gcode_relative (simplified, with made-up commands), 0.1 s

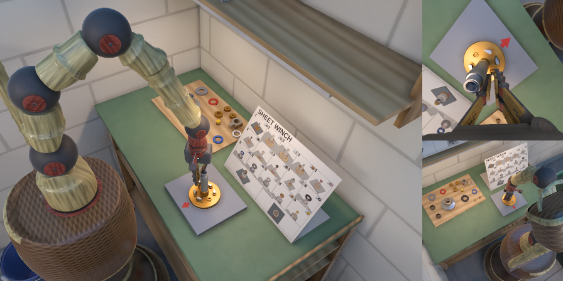R 459 -66 77, 0 0 -100, -80 60 -1, 6. Base. Camera 128 -777 1104, 33 61 -72, 88 -47 0

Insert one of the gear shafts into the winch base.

G91 G1 X0.6 Y0.1 Z-2.4 A0.0 B0.0 C0.0 S0.3
